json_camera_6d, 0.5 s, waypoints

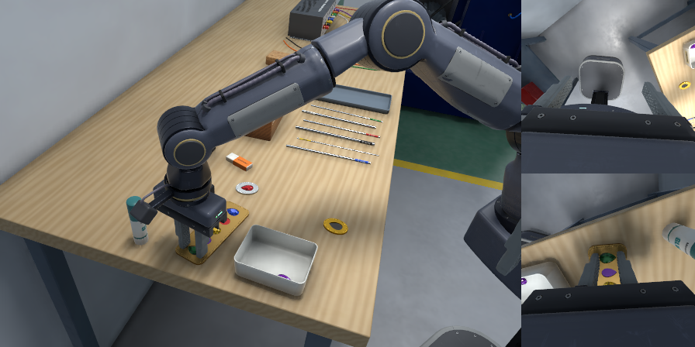R -116 123 699, -5 78 63, -85 -37 38, 27. L 267 112 340, -5 78 62, -59 -53 61, 110. Camera 555, 5 -78 -63
{"right": {"position": [-0.116, 0.123, 0.699], "rotation": [-0.523, 0.515, -0.679, -0.850, -0.365, 0.379], "gripper": 0.027}, "left": {"position": [0.267, 0.112, 0.340], "rotation": [-0.808, 0.337, -0.484, -0.588, -0.528, 0.613], "gripper": 0.110}}

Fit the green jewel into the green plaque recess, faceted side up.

{"right": {"position": [-0.114, 0.100, 0.680], "rotation": [-0.523, 0.514, -0.680, -0.851, -0.360, 0.383], "gripper": 0.027}, "left": {"position": [0.267, 0.112, 0.340], "rotation": [-0.808, 0.337, -0.484, -0.588, -0.529, 0.612], "gripper": 0.110}}
